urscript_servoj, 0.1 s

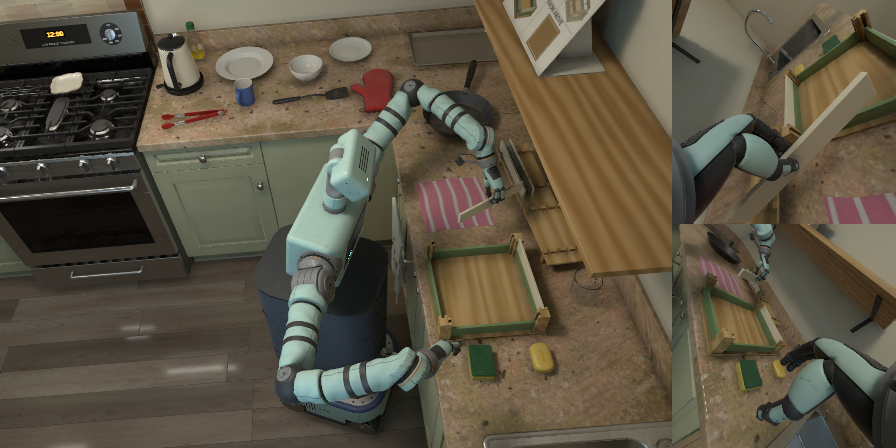R joints 32 94 3 99 155 -87 -11, 450 -353 1140, 12 19 -98, 51 83 22, 60, tips 12 3 104, 17 76 106, 4 76 105. L joints -45 123 62 109 132 -53 9, 472 271 1079, 2 -1 -100, -77 63 -2, 3, tips 13 -31 104, 17 -47 106, 4 -47 106. Torso joints 220. Base. Camera 508 -1023 2421, -27 60 -76, 94 34 -7
servoj([0.5659, 1.6430, 0.0479, 1.7201, 2.6999, -1.5230, -0.1985]) # right
rq_move(66) # right
set_thumb([0.012, 0.003, 0.104]) # right
set_index([0.017, 0.076, 0.106]) # right
set_middle([0.004, 0.076, 0.105]) # right
servoj([-0.7925, 2.1527, 1.0865, 1.9013, 2.3063, -0.9259, 0.1503]) # left
rq_move(245) # left
set_thumb([0.013, -0.031, 0.104]) # left
set_index([0.017, -0.047, 0.106]) # left
set_middle([0.004, -0.047, 0.106]) # left
set_torso([0.220])
set_base([0.000, 0.000, 0.0000])

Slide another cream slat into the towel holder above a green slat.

servoj([0.5640, 1.6409, 0.0472, 1.7205, 2.6980, -1.5217, -0.1998]) # right
rq_move(65) # right
servoj([-0.8723, 2.1920, 1.1758, 1.9102, 2.3735, -0.9126, 0.0380]) # left
rq_move(255) # left
set_thumb([0.014, -0.045, 0.100]) # left
set_index([0.017, -0.038, 0.102]) # left
set_middle([0.003, -0.043, 0.104]) # left
set_base([0.000, 0.000, -0.0001])
